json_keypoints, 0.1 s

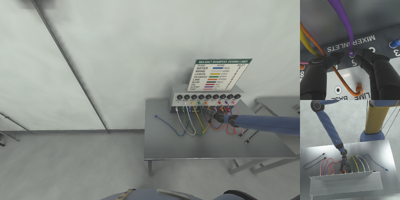R 827 -590 936, 81 -2 -59, 21 94 25, 26, tips 0 -26 177, 15 22 178, -15 22 179. Base. Camera 138 -11 1744, 73 -1 -68, -1 -100 -1
{"arm": {"points": [729.6, -587.7, 1006.5, 821.9, -611.3, 930.0, 831.2, -568.3, 941.6], "thumb": [0.0, -25.8, 177.0], "index": [15.2, 22.4, 178.0], "middle": [-15.2, 22.3, 178.5]}, "base": [0.0, 0.0, 0.000]}

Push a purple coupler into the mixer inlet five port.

{"arm": {"points": [728.8, -583.5, 1008.0, 819.3, -609.4, 930.1, 830.0, -565.8, 941.8], "thumb": [0.0, -26.4, 177.0], "index": [15.2, 21.5, 178.0], "middle": [-15.2, 22.8, 178.4]}, "base": [-0.1, -0.1, 0.000]}
